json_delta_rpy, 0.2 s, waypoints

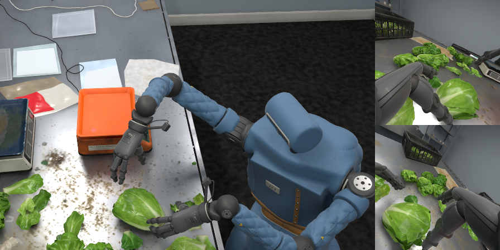R 657 -378 180, 6 8 -99, 100 -3 6, 96, tips 17 -13 122, 29 106 123, 6 107 125, -13 40 67. L 682 -211 105, -15 -82 -56, -99 13 7, 96, tips 17 13 122, 29 -106 123, 6 -107 125, -18 -107 121. Camera 1542 451 1382, -63 -44 -64, -60 80 4

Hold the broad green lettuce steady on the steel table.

{"right": {"position": {"x": 1.1, "y": 0.0, "z": -1.6}, "rotation": {"roll": 0.0, "pitch": 0.2, "yaw": 0.0}, "thumb": {"thumb_x": 0.0, "thumb_y": 0.3, "thumb_z": 0.1}, "ring": {"ring_x": 0.2, "ring_y": -0.3, "ring_z": -0.4}}, "left": {"position": {"x": 0.5, "y": -5.0, "z": -6.1}, "rotation": {"roll": 0.0, "pitch": 0.2, "yaw": 0.0}}}
